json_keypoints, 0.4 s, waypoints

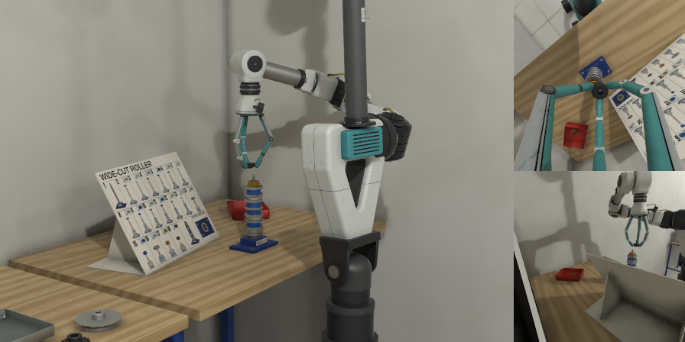R 441 -96 255, 0 1 -100, 82 58 0, 27, tips 0 -19 199, 18 10 199, -18 11 199. Base. Camera -1041 1406 606, 69 -71 -17, -72 -70 0
{"arm": {"points": [441.0, -96.9, 374.8, 421.6, -109.7, 254.7, 460.2, -82.2, 254.9], "thumb": [0.0, -18.7, 198.5], "index": [17.7, 10.4, 199.3], "middle": [-18.1, 10.9, 199.2]}, "base": [0.0, 0.0, 0.000]}

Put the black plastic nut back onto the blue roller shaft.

{"arm": {"points": [445.2, -116.0, 361.4, 434.0, -128.8, 241.5, 456.1, -104.5, 241.3], "thumb": [0.0, -7.1, 194.8], "index": [0.7, 1.0, 193.0], "middle": [-0.4, 1.5, 193.2]}, "base": [0.0, 0.3, 0.000]}
